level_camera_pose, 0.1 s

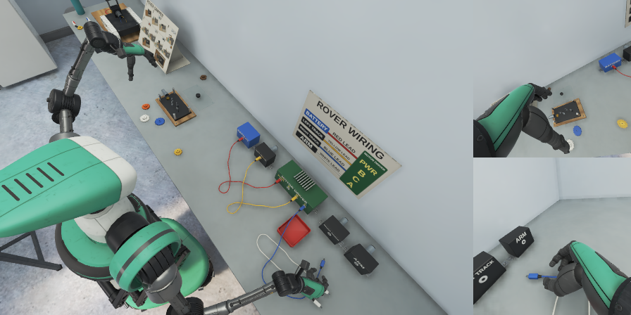R 361 1056 88, 48 70 52, 73 0 -68, 14, tips 14 27 125, 15 67 125, 7 43 74, -10 40 66, -22 39 60. L -363 677 806, 0 100 0, -66 0 -75, 96, tips 15 12 123, 21 -106 124, 4 -106 125, -13 -107 122, -28 -104 102. Base. Camera 1911, 3 86 51, 100 -3 0
R590764272548570552573500432014t500500500i500500500m500500500r500500500l500500500 L409669451500600500434500425096t500500500i500500500m500500500r500500500l500500500 B500500500

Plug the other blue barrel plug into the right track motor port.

R591764273548570552573500432013m499500500r500500499
